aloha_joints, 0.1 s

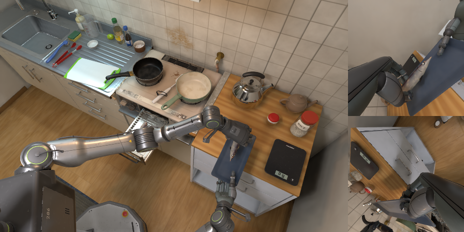R joints 47 -2 66 43 -63 130, 856 59 269, 50 86 12, 14 6 -99, 1, tips 20 43 147, 28 62 149, 5 62 148, -15 60 144, -32 59 130. L joints 65 15 58 27 -76 -41, 924 191 353, 31 21 -93, -68 73 -6, 30, tips 18 -32 148, 25 -80 149, 5 -79 149, -15 -75 145, -32 -78 130. Torso joints 672. Camera 558 -177 1331, 9 52 -85, 96 -27 -6
[1.141, 0.262, 1.005, 0.466, -1.321, -0.708, 0.26, 0.018, -0.032, 0.148, 0.025, -0.080, 0.149, 0.005, -0.079, 0.149, -0.015, -0.075, 0.145, -0.032, -0.078, 0.130, 0.817, -0.033, 1.147, 0.758, -1.102, 2.268, 0.01, 0.020, 0.043, 0.147, 0.028, 0.062, 0.149, 0.005, 0.062, 0.148, -0.015, 0.060, 0.144, -0.032, 0.059, 0.130, 0.672]

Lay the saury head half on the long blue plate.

[1.142, 0.247, 0.948, 0.461, -1.252, -0.730, 0.13, 0.019, -0.043, 0.145, 0.025, -0.075, 0.148, 0.005, -0.076, 0.148, -0.015, -0.075, 0.145, -0.032, -0.078, 0.130, 0.813, -0.033, 1.149, 0.769, -1.095, 2.262, 0.00, 0.019, 0.066, 0.138, 0.023, 0.040, 0.139, 0.005, 0.057, 0.146, -0.013, 0.054, 0.141, -0.032, 0.059, 0.130, 0.672]
